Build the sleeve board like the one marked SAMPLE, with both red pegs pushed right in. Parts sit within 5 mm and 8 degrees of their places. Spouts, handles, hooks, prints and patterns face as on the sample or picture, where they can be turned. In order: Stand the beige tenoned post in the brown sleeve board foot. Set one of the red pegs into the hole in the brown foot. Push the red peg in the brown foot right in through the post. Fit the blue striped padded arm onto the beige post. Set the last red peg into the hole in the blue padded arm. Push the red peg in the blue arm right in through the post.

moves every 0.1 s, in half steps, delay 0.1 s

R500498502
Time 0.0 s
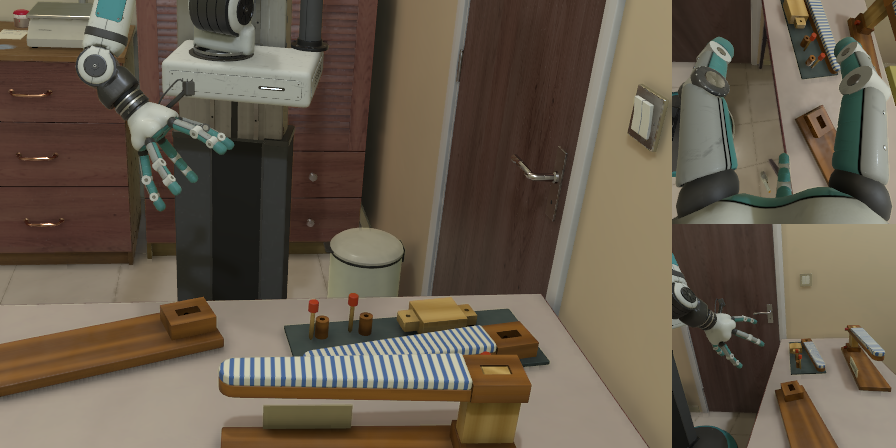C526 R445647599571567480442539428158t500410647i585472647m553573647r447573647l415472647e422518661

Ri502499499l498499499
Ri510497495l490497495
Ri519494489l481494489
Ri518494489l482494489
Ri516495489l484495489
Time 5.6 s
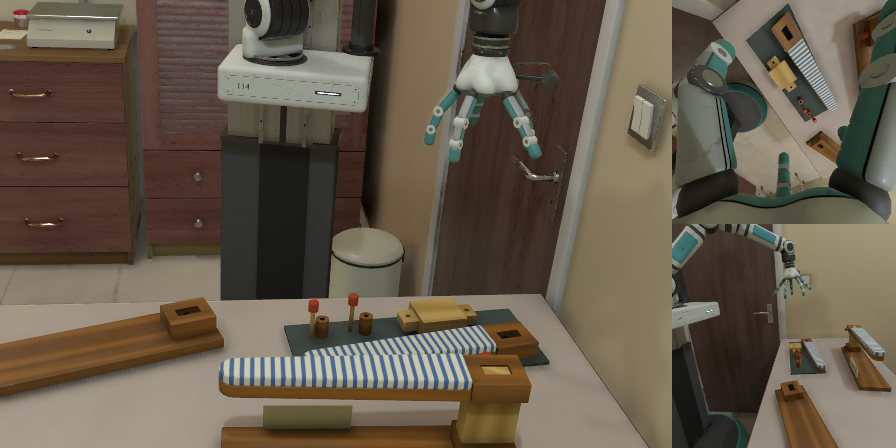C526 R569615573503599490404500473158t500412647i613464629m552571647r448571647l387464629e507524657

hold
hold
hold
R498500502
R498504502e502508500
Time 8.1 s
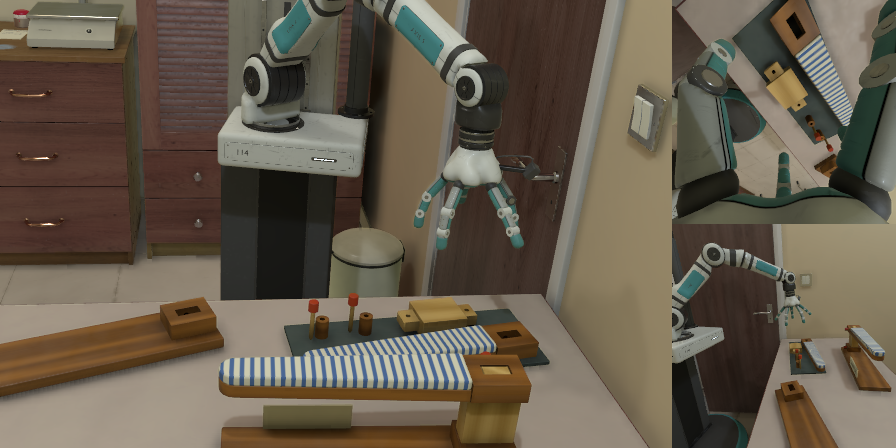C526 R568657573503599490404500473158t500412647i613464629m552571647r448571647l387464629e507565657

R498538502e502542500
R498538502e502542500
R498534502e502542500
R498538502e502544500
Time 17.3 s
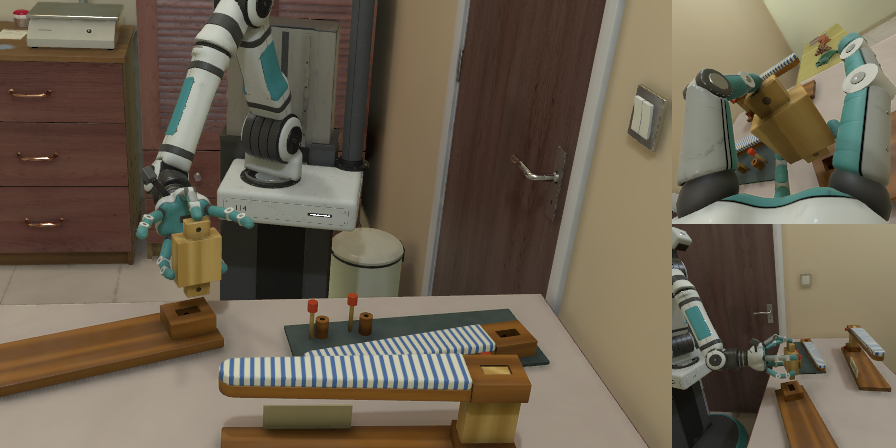C526 R448663555536502407498600501109t500447647i589471645m543551647r456551647l411471645e455584670

R498516502m477488499
R500504502
R500498502500500498500r524488499
R500498502
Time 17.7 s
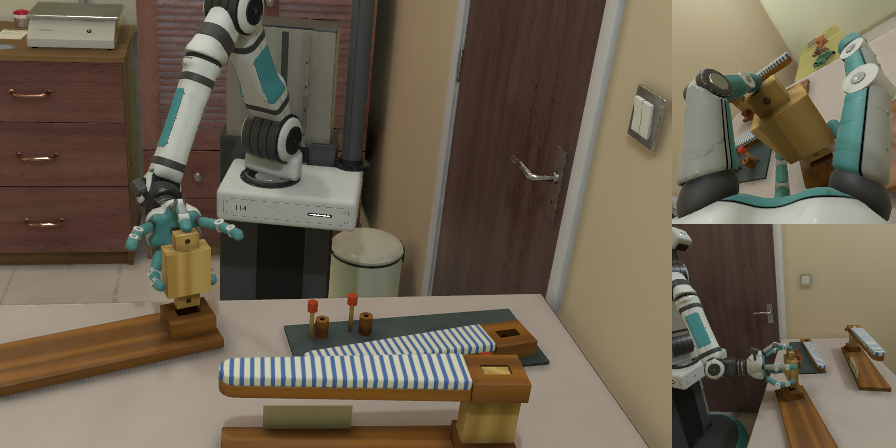C526 R447666555536501407499600501109t500447647i589471645m543552647r456552647l411471645e454585669

hold
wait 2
R502498502
hold
Rm476488499
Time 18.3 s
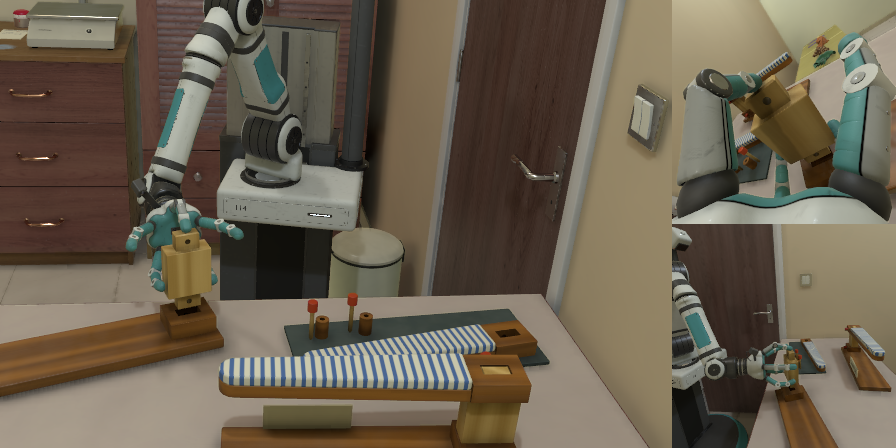C526 R448666555536501407499600501109t500448647i589471645m544552647r457552647l411471645e454585669

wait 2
Rr525488498
R500500502
R498504502498500500500
R499508504
R499510504498502500500
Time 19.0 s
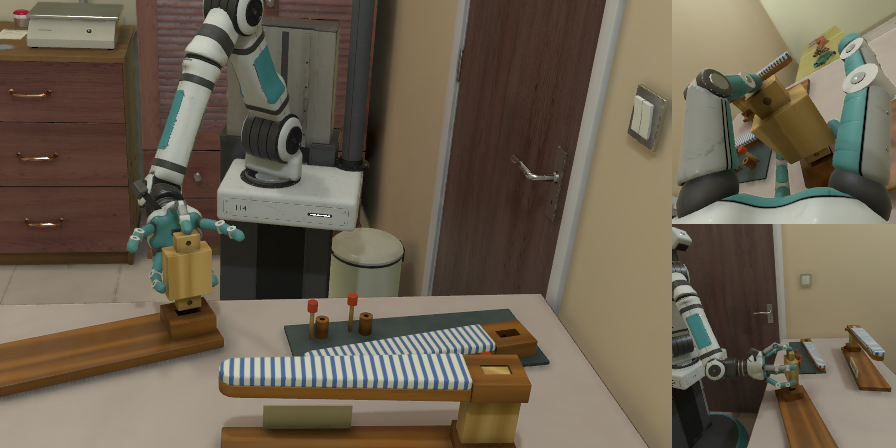C526 R448668555536501407499600500109t500448647i589471645m544552647r457552647l411471645e454585668

R498508502
R500508502
R500508502m475487498
R500510502
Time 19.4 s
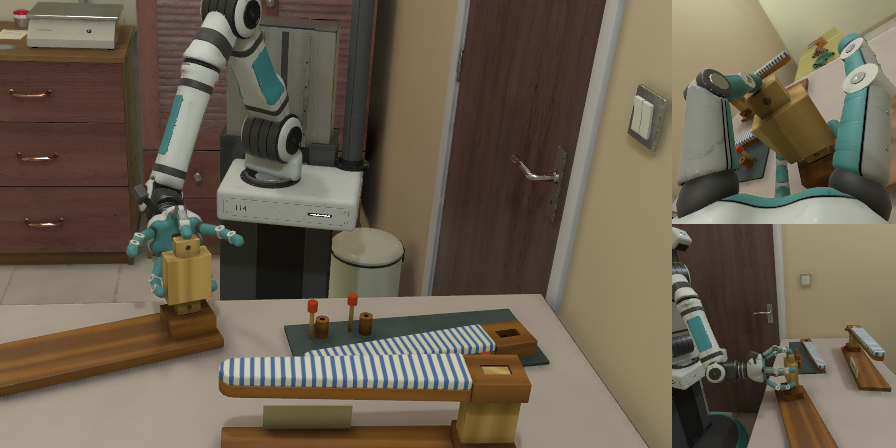C526 R448670555535500407499600500109t500448647i589471645m544552647r457552647l411471645e453586666

R498510502
R498512502
R500512502
R500510502t500512497
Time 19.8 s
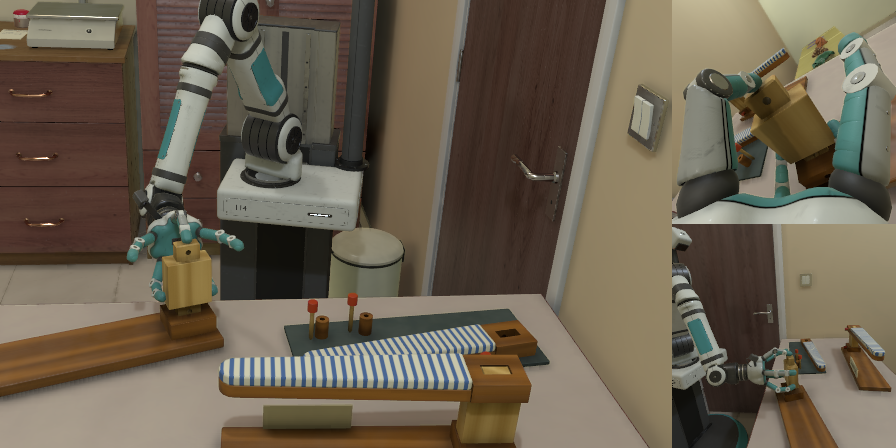C526 R448672555536500407499600500109t500448647i589471645m543552647r457552647l411471645e452588664

R500510502
R498512502
R498512502t500512498
R500510502r526489498
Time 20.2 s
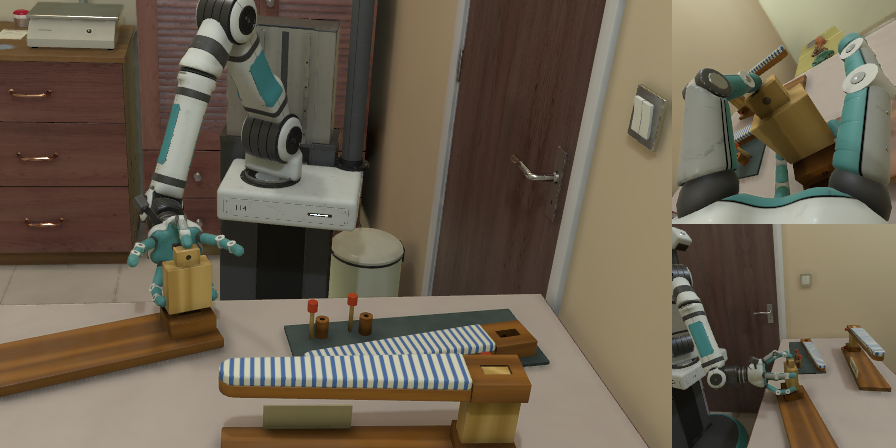C526 R448675556536500407499600500109t500447646i589471645m543552647r457552647l411471645e451589662

R500510502
R498510502
R498510500m474488498
R500510500
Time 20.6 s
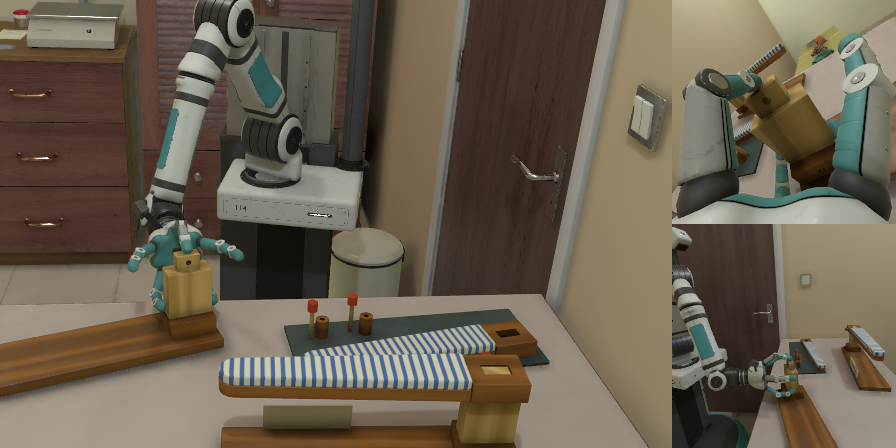C526 R448677555536500407499600500109t500447647i589471645m543551647r457551647l411471645e450590661

R500510502
R500510502
hold
hold
R500506502
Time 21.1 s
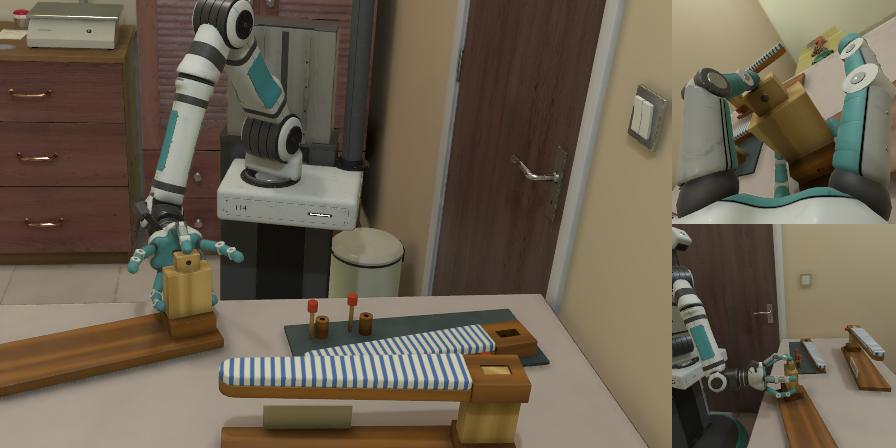C526 R448677556535500406499600499108t500445647i589471645m543549647r456549647l411471645e450590660

R500504502
R500500502
R500498502
R500496502
hold
R500496502
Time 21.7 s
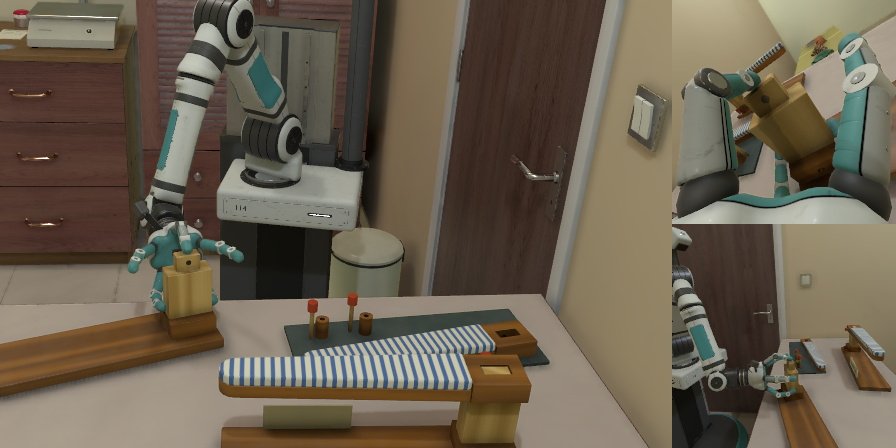C526 R448677555536500407499600500108t500446647i589471645m543550647r457550647l411471645e450590661

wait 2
Rm473490498
R498498502t500510499m484490500r517491500
Rt500503500m494497501r506497501
Rt500499500m501500500r501500500
Rr500501500
Rt500499500m500501500
Rt500499500r500501500
Rt500496501i502500499m501504500r499503500l498499499
Rt500488501i509497495m502509500r498509500l491497495
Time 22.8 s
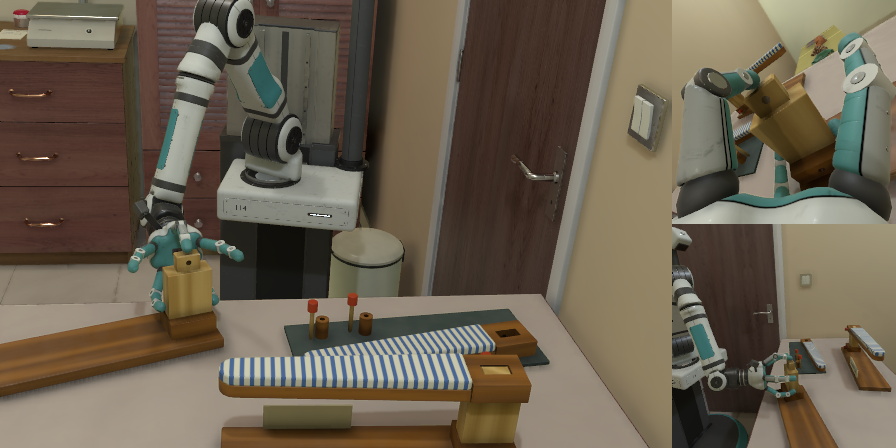C526 R448677555536500407499600500113t500444647i589471645m546552647r454552647l411471645e450590661

Rt500481500i513496493m503514499r496513499l487496492
Rt500482500i517494489m505514499r496514499l485495490
Rt500482499i514496491m505515498l487496491
Rt500486499i509497493m503513499r497508500l491497493
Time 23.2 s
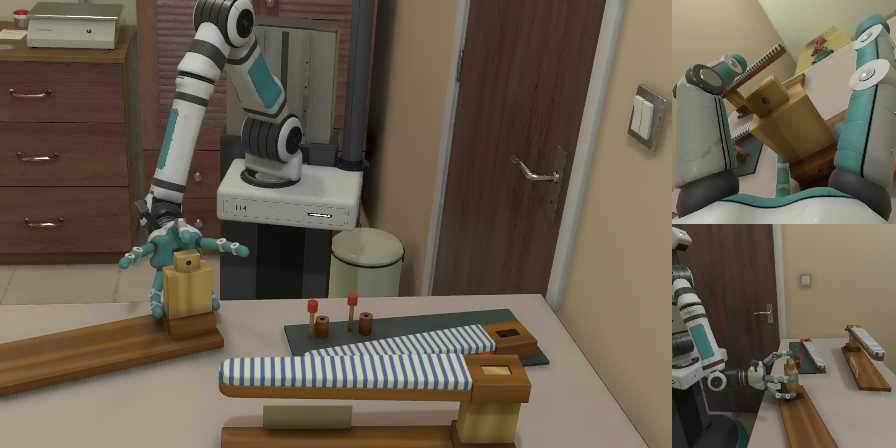C526 R448677555536500407499600500149t500421648i606465634m552567647r450567646l395466636e450590661

Rt500491499i506498495m501510499r497506500l493498494
Rt500495499m502508498l495498496
Rt500497499m500505499
R499496508t500499500
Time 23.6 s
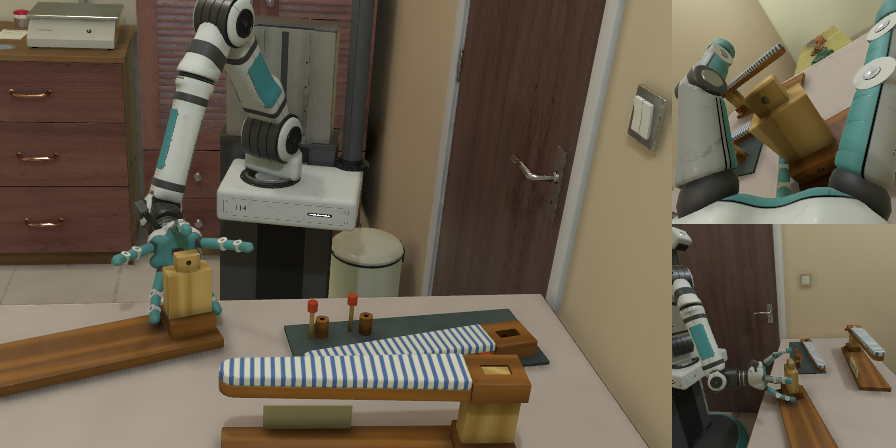C526 R447677555536500407498600500158t500411647i612464630m555577645r447573646l388464630e450590661

R492492524m498500501
R501488538503496504500
R526484542512492510500m497496502
R550482534519490519500t500503500m497494502r502497500
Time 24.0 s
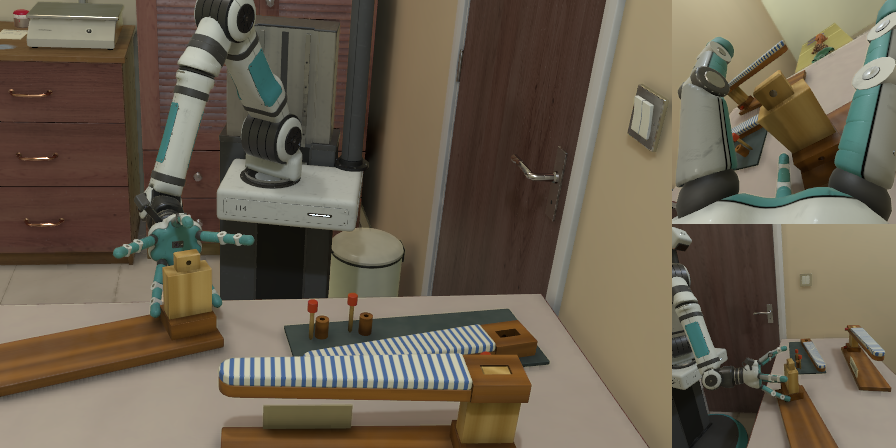C526 R449675562538505408495600503158t500410647i613463629m560579643r447573646l387463629e452586668

R565486521524486524500t500507500r504494500
R567488511529482527500t500509500r506492500
R563492499531482529500t500510500m493494504r506492500
R562492495531482529500t500509500r506492500
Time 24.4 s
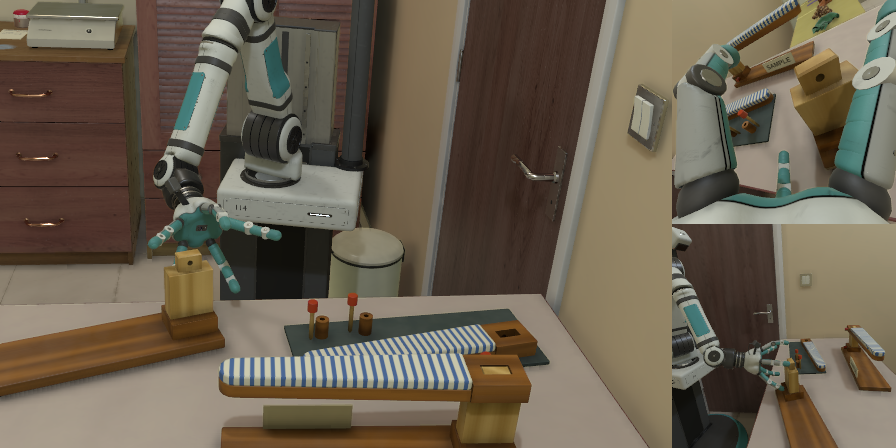C526 R462673565544532416473594522152t500420647i613463629m555575645r453564647l387463629e463579681

R560492496529482527500r506492500
R556490496529482527500t500504500r506491500
R556490496529482527500t500503500r507491500
R558492494527482528500t500504500r507491500
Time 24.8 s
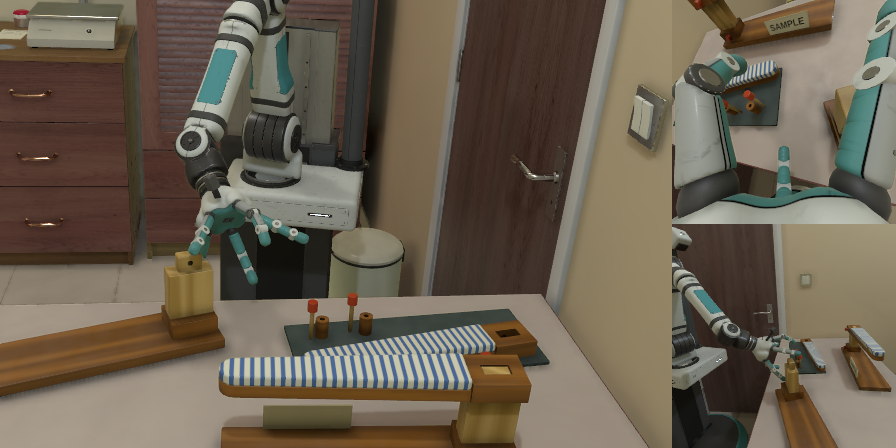C526 R475673565543559432451579537142t500428647i613463629m557581643r461554647l387463629e469577688

R559492492525482526500t500504500m496492504r507491500
R557492490525482526500t500504500r507491500
R558496492527480526500t500504500r507491500
R556496494529482527500t500503500r507490500
